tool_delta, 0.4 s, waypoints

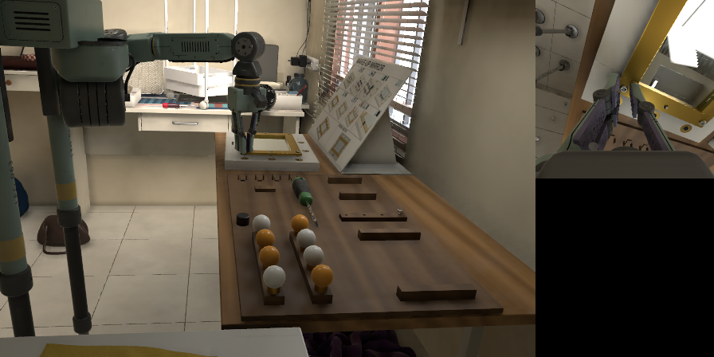R -43 311 1140, 0 100 0, 87 0 49, 13. Base. Camera 366, 2 33 94, 100 -5 0

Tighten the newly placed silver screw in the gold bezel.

R502499501500500396500 B499500500
